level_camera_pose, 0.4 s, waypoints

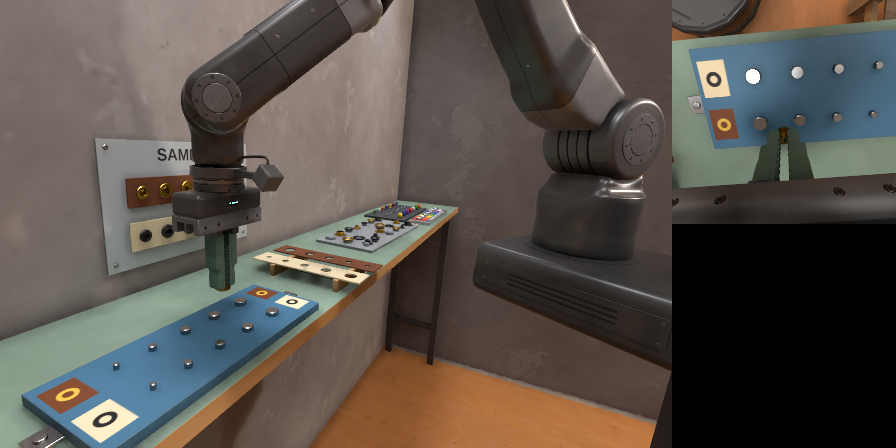R -147 182 451, 1 100 1, -47 1 -88, 8. Base. Camera 244, 1 22 98, 100 -5 0
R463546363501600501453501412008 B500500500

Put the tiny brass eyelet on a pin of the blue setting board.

R451546336500600500453500412000
